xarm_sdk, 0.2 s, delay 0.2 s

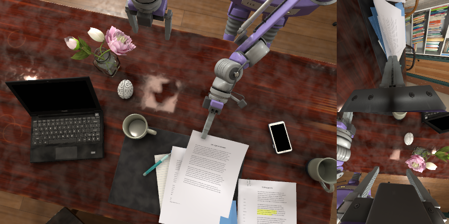R 397 -399 313, 0 0 -100, 0 -100 0, 80. L 618 -169 76, 88 -8 -47, 47 -5 88, 1. Camera 709 -281 923, -17 -4 -99, -23 97 0
right.set_servo_cartesian([397.4, -399.2, 313.4, -179.9, 0.0, 0.0])
right.set_gripper_position(850)
left.set_servo_cartesian([617.9, -168.6, 76.0, 118.1, 0.0, 84.6])
left.set_gripper_position(16)

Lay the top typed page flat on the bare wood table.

right.set_servo_cartesian([397.5, -399.0, 313.4, -180.0, 0.0, 0.0])
left.set_servo_cartesian([539.8, -108.3, 89.8, 128.4, -0.1, 71.4])
left.set_gripper_position(5)
